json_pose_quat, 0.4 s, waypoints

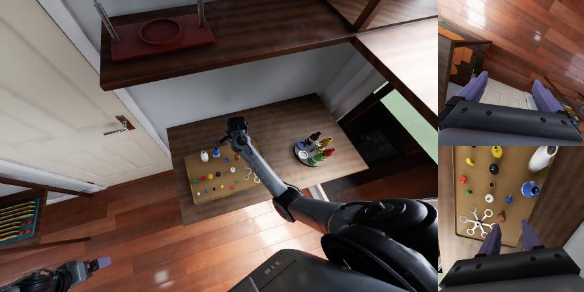R 473 -276 172, 0 0 -100, 98 21 0, 44. L 301 438 252, 0 0 -100, 0 100 0, 94. Base. Head -31 66. Camera 211 -31 944, 35 -22 -91, -52 -85 0
{"right": {"position": [0.473, -0.276, 0.172], "rotation": [0.001, -0.629, -0.778, 0.002], "gripper": 0.044}, "left": {"position": [0.301, 0.438, 0.252], "rotation": [0.000, 0.000, 1.000, 0.000], "gripper": 0.094}, "base": [0.000, 0.000, 0.000], "head": [-0.548, 1.144]}

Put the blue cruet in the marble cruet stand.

{"right": {"position": [0.521, -0.211, 0.155], "rotation": [-0.003, -0.580, -0.815, 0.000]}, "head": [-0.546, 1.144]}
